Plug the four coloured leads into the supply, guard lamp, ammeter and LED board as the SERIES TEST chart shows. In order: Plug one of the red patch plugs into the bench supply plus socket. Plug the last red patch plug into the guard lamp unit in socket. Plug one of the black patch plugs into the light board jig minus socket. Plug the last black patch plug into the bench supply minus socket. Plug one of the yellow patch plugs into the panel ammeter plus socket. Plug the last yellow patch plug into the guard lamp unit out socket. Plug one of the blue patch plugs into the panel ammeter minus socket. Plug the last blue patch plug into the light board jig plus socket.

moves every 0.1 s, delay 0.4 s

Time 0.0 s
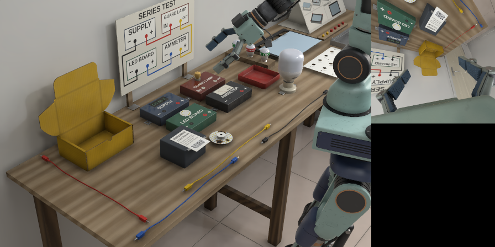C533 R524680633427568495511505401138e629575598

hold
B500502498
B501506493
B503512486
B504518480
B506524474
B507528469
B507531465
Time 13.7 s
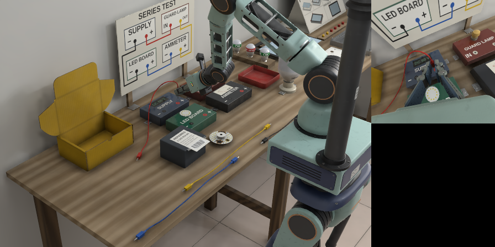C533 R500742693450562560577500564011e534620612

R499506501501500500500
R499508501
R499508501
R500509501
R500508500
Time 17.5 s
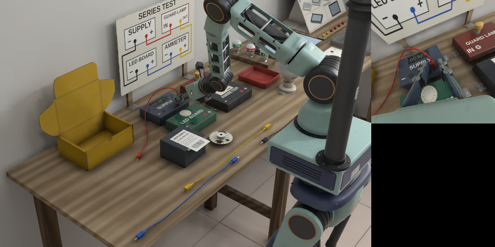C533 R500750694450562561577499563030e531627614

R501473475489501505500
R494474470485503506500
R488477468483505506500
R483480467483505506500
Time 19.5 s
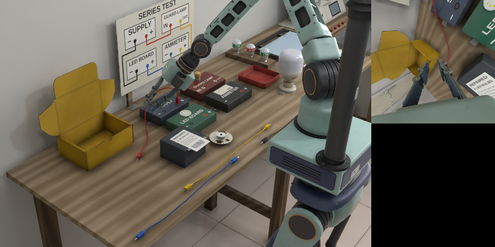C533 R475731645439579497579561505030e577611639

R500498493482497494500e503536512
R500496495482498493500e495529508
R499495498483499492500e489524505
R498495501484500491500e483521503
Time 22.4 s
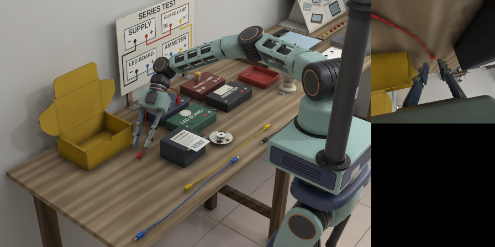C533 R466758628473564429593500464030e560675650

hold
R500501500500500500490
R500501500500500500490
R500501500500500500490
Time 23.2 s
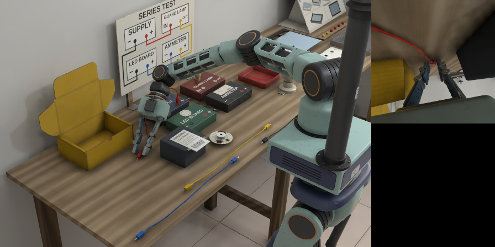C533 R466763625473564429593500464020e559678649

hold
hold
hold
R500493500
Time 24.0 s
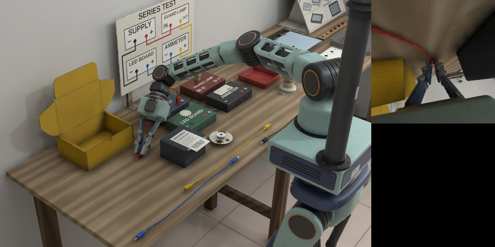C533 R466763625473564428593500464011e559678649

R525463527511502513500
R527466531513503512500
R528469533514503511500
R529470535515502511500e552470500
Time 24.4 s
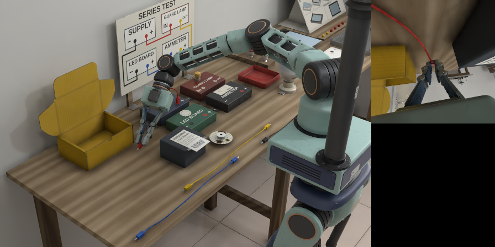C533 R468752628467566433592509462011e569668655

R529472535515502509500e548476497
R528473538515502508500
R528474539515502507500
R527476540516503506500
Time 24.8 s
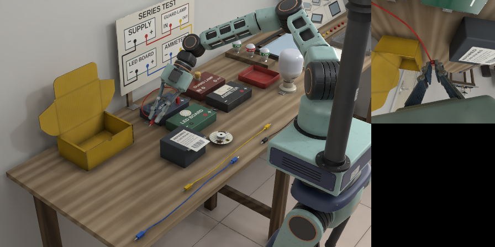C533 R480736642451571449587533463011e593651659

R526477541517503506500e533480487
R524479542518503505500e529481486
R522483541517503503500e521482487
R518487538518504501500e513479487
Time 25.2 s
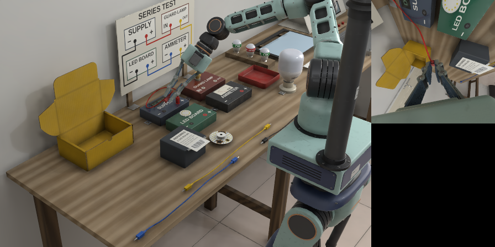C533 R493724658440573468580552470011e613640656

R516491535518504499500
R514495533518503497500
R513498531518503495500
R512501528517503494500
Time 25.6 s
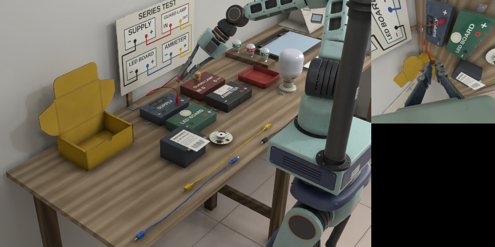C533 R504715676434574491575564482011e625632650

R513503526517502492500
R513506524517500490500
R512508523516499489500
R512511522515499489500
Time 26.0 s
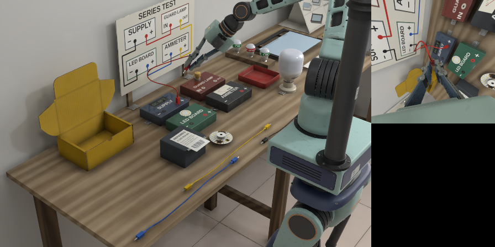C533 R510712691437576514577564496011e624620645

R512514521514499488500
R511517521512498488500
R510518522512497487500
R510523522511497486500e431507486
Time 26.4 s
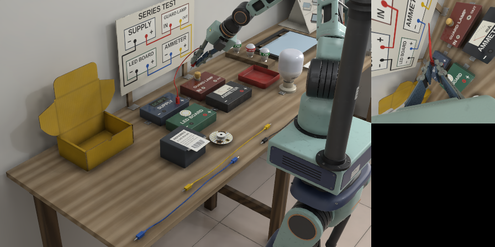C533 R516715702447578534584552511011e609606638

R507526524512497486500e431518488
R507532524511497485500
R505532521510498485500
R503529515507499488500
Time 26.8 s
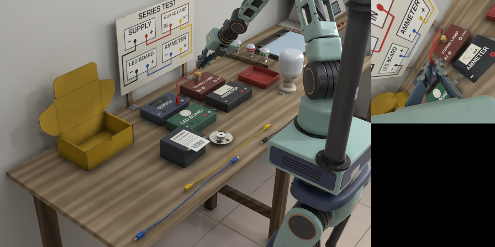C533 R521722711459578547591534524011e583601631

R501524509505499491500
R502518504503499494500
R501511501
hold
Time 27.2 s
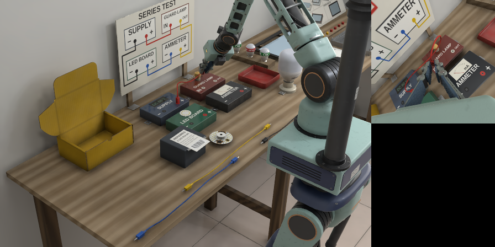C533 R524734721472577557594510532011e557611628

hold
hold
hold
R501504500
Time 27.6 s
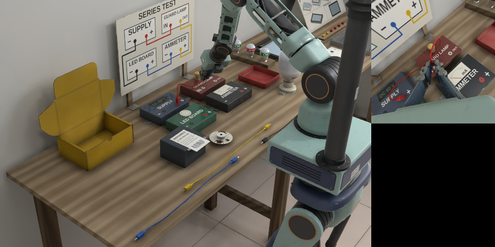C533 R524741724478576561594500534011e546619626

R501507500
R501509500
R500509500
R500510500
R500510500
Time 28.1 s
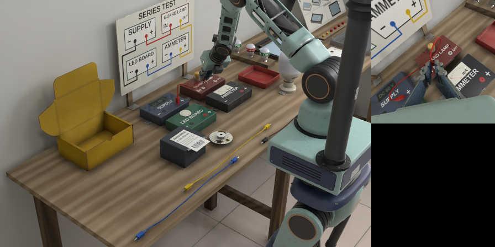C533 R524742724478577560594500534011e546620626

R500507500
R501505500
hold
hold
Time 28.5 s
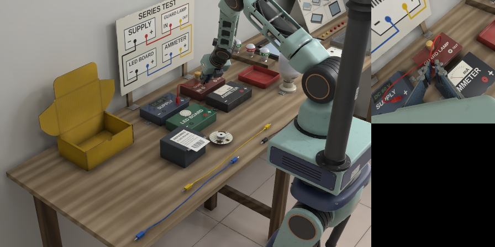C533 R524746724478577560594500534011e544623627

hold
R501506500
R501510500
R501512500
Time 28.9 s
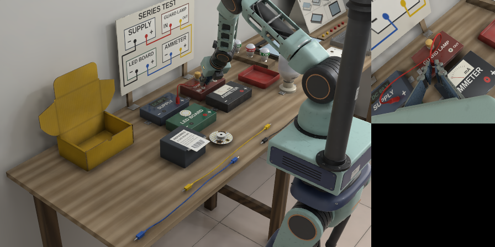C533 R524748724478576561594500534011e543625627

R501512500
R501515500
R501516500
R501516500
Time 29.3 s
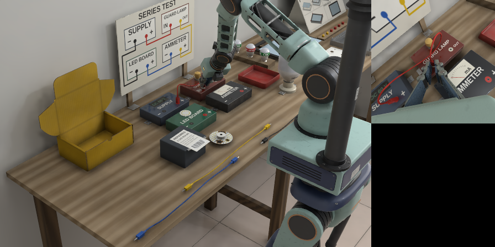C533 R524749724478576561594500534011e542626627

R501517500
R501518500
R501518500497501498500
hold
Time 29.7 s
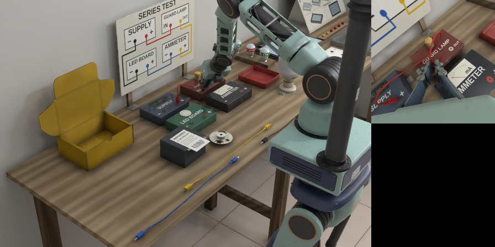C533 R524750724477575562594500534011e541628627

hold
R501514501
R501510501
R501506500
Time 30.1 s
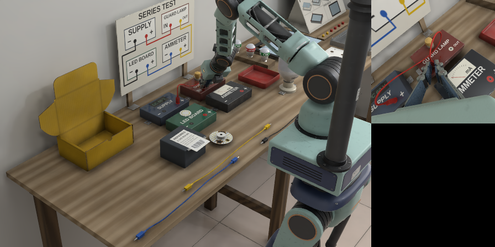C533 R524750724478575563594500534011e540629626

R501502500
R501500500
R501499500
hold
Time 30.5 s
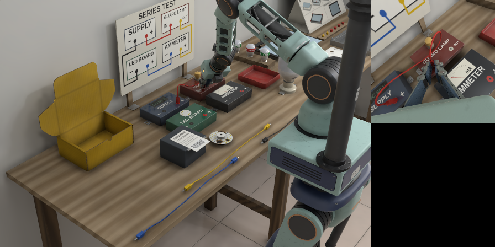C533 R524750724478575562594500534011e540628627

hold
R501499500500500500519
hold
hold
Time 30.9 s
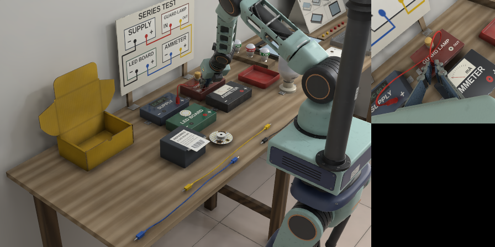C533 R524750724478576561594500534011e542627627

hold
hold
hold
R500496498
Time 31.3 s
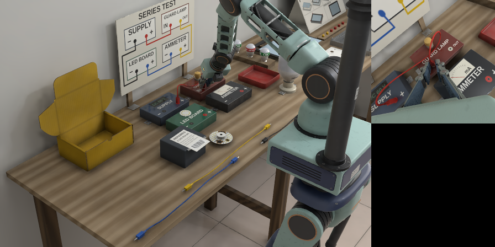C533 R524750724478576561594500534024e542627628

R502490495
R504479490499501500500
R505466484498502502500
R505457481497505505500
R504456482495509507500
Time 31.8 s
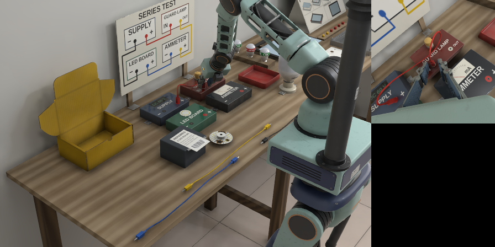C533 R524749724478576561594500534030e542626627

R502457485494512509500
R502463488493513510500
R502467490491513511500
R503470490491511511500
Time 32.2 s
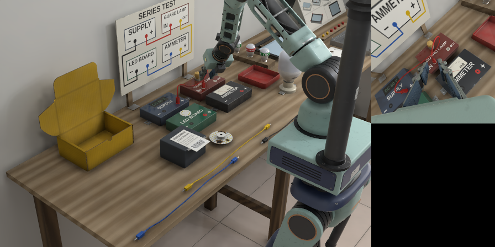C533 R526736717478577560595504530030e549612622

R505473490491509512500
R507478490490506512500
R510482491490503512500
R512486490490501512500
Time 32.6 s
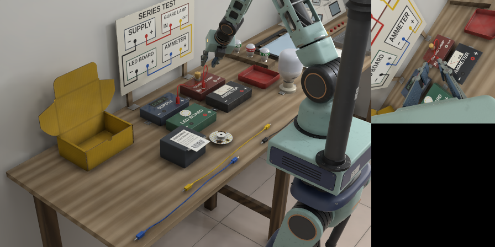C533 R527719711477580556597521510030e565597618

R513490488490500512500e559504511
R515494487488500512500e558508510
R518498485486500513500e562515510
R522501484485500513500e562521509
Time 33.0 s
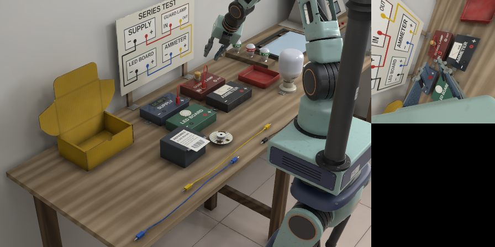C533 R531709707469582547592538495030e589591621

R523504483485501512500e557523507
R524507482484501510500e551525506
R524509483483501508500e541525506
R525512483482501507500e534524505
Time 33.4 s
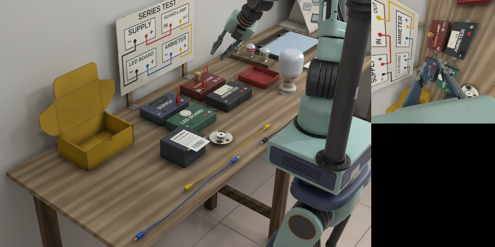C533 R537706701455583533585552487030e614594624

R526514482482501506500
R527517482481502504500
R528519482481502502500
R528521482482502501500
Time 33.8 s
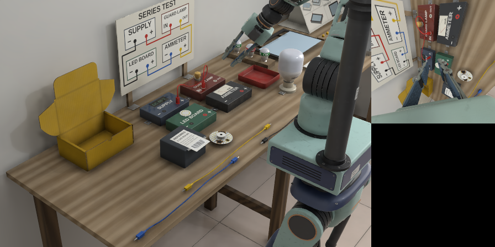C533 R548709693443581515576559472030e635603626

R528522481482502499500
R527523481481501498500
R526524481481500497500
R526525479482500496500e502520513
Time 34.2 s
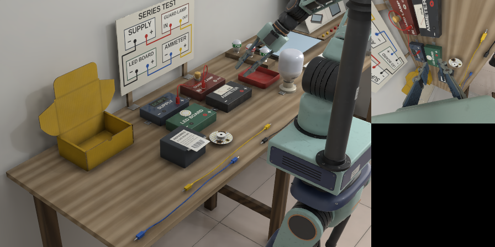C533 R560716685438578494571553454030e645612628

R525524477483499495500e502520512
R523526474482498495500
R519527473483497494500
R513531473485496494500
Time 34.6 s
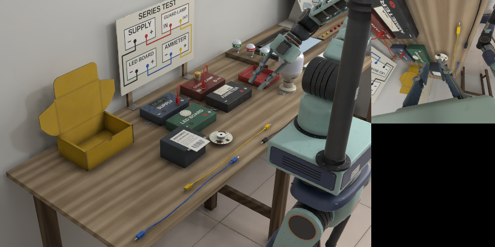C533 R572726676439574473571537439030e647620633

R506534474487496494500
R500531480492497496500
R497525487496498497500
R497515493e498511505
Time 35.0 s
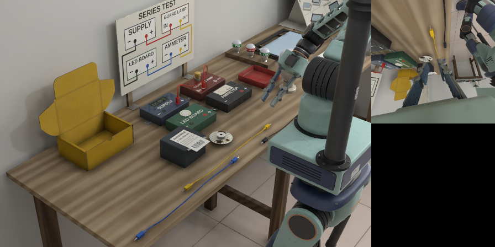C533 R582737665444568453574515434030e647630639

R498506497500500499500
hold
R500500500
hold
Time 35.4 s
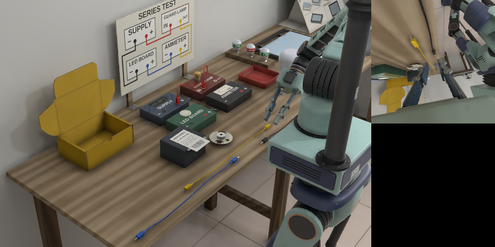C533 R583751656451564441577501436030e643639645

hold
R498505495
R495510490500501500500
R493515487
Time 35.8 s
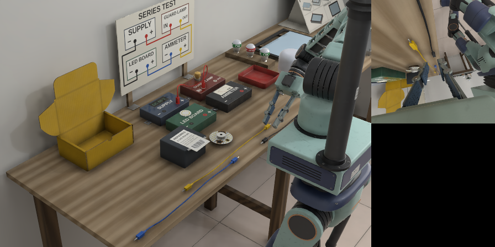C533 R582752655451564441577500436030e643641645

R494518487500501500500
R494519489
R496517493
R498512496
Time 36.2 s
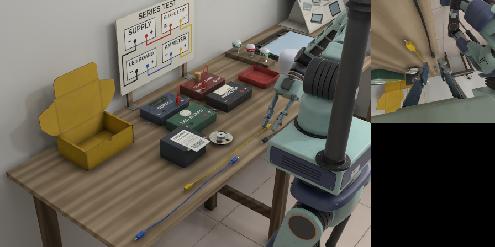C533 R581755652451564441577500436030e644641646

R499506499
R499504500
R499504500500500500490
R499504500501500500490
